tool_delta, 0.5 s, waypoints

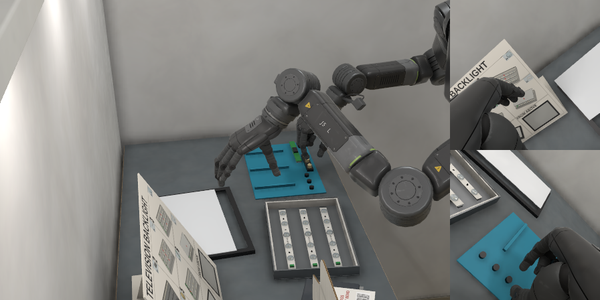R 189 951 1794, -3 100 -1, -96 -4 -29, 13, tips 15 25 124, 16 62 125, 7 44 74, -10 40 66, -21 39 59. L 12 773 1382, 0 100 0, 100 0 9, 96, tips 15 12 123, 21 -106 124, 4 -106 125, -13 -107 122, -28 -104 102. Base. Camera 1827, -2 46 89, 100 5 0

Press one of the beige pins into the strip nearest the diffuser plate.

R458488527499499523489t500509498i501493498m499500498r499500498l500500499 L500500500 B500500500
